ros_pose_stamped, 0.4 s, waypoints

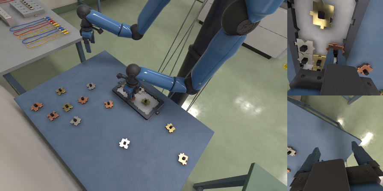R 512 -370 127, 0 0 -100, -44 -90 0, 94. L 372 51 35, 0 0 -100, 90 43 0, 13. Base. Camera 594 519 791, -32 -48 -81, -91 40 12
right_pose: {position: {x: 0.5123, y: -0.3703, z: 0.1273}, orientation: {x: -0.974, y: 0.225, z: 0.003, w: 0.001}}
right_gripper: {position: 0.0940}
left_pose: {position: {x: 0.3721, y: 0.0505, z: 0.0349}, orientation: {x: -0.535, y: -0.845, z: 0.001, w: 0.002}}
left_gripper: {position: 0.0126}
base: {forward: 0.0000, left: 0.0000, turn_left: 0.000}

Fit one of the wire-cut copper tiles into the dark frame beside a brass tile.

right_pose: {position: {x: 0.5124, y: -0.3702, z: 0.1273}, orientation: {x: -0.974, y: 0.225, z: 0.003, w: 0.001}}
left_pose: {position: {x: 0.3722, y: 0.0505, z: 0.0347}, orientation: {x: -0.535, y: -0.845, z: 0.001, w: 0.001}}
left_gripper: {position: 0.0277}
base: {forward: 0.0001, left: 0.0002, turn_left: 0.000}
